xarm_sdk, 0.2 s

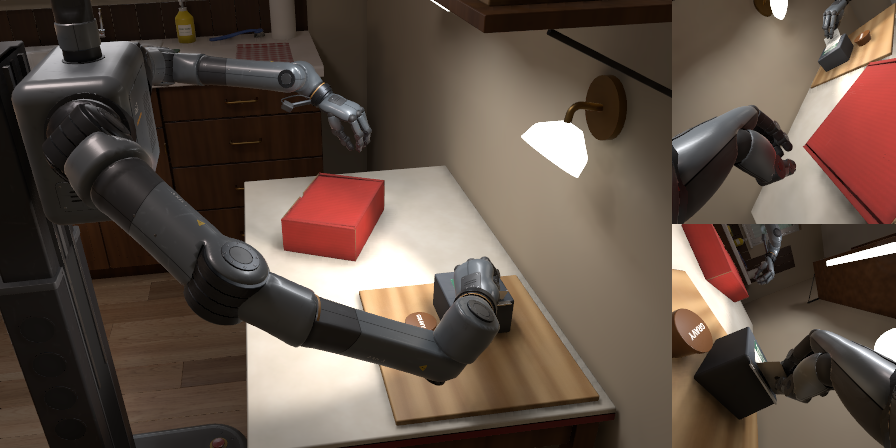R 693 -254 116, 59 44 -67, 1 83 56, 0, tips 17 41 123, 24 53 125, 6 53 124, -13 42 57. L 572 347 168, 31 -6 -95, -70 66 -27, 12, tips 17 -32 123, 25 -61 125, 6 -61 125, -13 -40 67. Base. Camera 311 -1103 770, 12 86 -49, 99 -16 -3
right.set_servo_cartesian([693.3, -254.2, 115.8, 140.4, 29.2, 157.3])
right.set_gripper_position(0)
right.move_thumb(16.5, 41.3, 122.9)
right.move_index(24.0, 52.6, 124.8)
right.move_middle(5.6, 53.2, 123.8)
right.move_ring(-13.4, 41.5, 57.2)
left.set_servo_cartesian([572.1, 347.3, 167.9, -164.2, 9.1, -130.5])
left.set_gripper_position(108)
left.move_thumb(16.9, -32.3, 123.4)
left.move_index(24.8, -61.1, 124.7)
left.move_middle(5.6, -61.1, 124.9)
left.move_ring(-13.1, -40.2, 66.8)
base.move(0.0, 0.0, 0.0)

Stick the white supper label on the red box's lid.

right.set_servo_cartesian([692.1, -248.3, 126.6, 140.4, 29.2, 157.3])
right.move_thumb(19.7, 60.3, 115.2)
right.move_index(23.0, 41.3, 120.1)
right.move_middle(5.6, 45.5, 119.2)
right.move_ring(-13.4, 42.5, 56.2)
left.set_servo_cartesian([571.9, 347.3, 168.1, -164.2, 9.1, -130.5])
left.set_gripper_position(113)
left.move_thumb(17.0, -32.1, 123.4)
left.move_index(25.0, -60.6, 124.2)
left.move_middle(5.6, -61.7, 124.1)
left.move_ring(-13.1, -40.2, 67.1)
